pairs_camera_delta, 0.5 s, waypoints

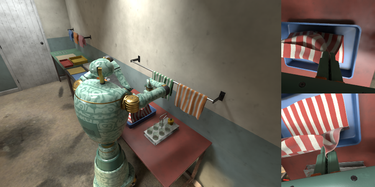R 73 71 1505, -13 88 46, 76 -21 61, 2. L -76 119 1377, 20 75 63, -86 45 -25, 2. Base. Camera 1084, 2 -84 -55

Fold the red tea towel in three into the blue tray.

R: position x=-24 y=+14 z=+43 rotation rx=+0.2 ry=+0.1 rz=+0.0 grip=-2 | L: position x=-24 y=+15 z=+42 rotation rx=+0.2 ry=-0.7 rz=-0.7 grip=-2 | base forward=+0 left=+0 turn_left=+0.0
